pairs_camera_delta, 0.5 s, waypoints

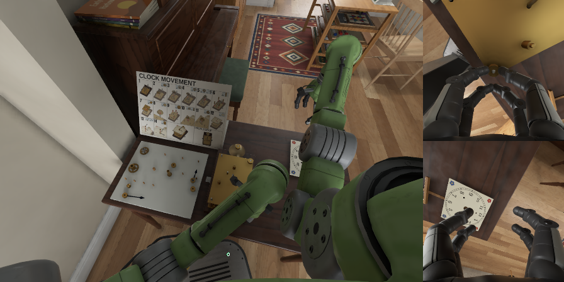R 382 -113 738, 0 57 82, -21 -80 55, 69, tips 18 -43 146, 18 43 147, -18 43 147, -18 -43 147. L 126 230 614, 0 57 82, 70 -59 41, 13, tips 19 14 145, 18 -15 146, -18 -4 146, -18 5 146. Base. Camera 749, 0 -57 -82

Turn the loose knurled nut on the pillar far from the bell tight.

R: position x=+0 y=+0 z=+0 grip=+1 index index_x=+0 index_y=+0 index_z=+0 middle middle_x=+0 middle_y=+0 middle_z=+0 ring ring_x=+0 ring_y=+0 ring_z=+0 | L: position x=-9 y=+3 z=-4 rotation rx=+0.3 ry=+19.1 rz=+27.6 grip=-13 thumb thumb_x=+0 thumb_y=-32 thumb_z=-19 index index_x=+0 index_y=+44 index_z=-32 middle middle_x=+0 middle_y=+43 middle_z=-37 ring ring_x=+0 ring_y=-43 ring_z=-37 | base forward=+0 left=+0 turn_left=+0.0
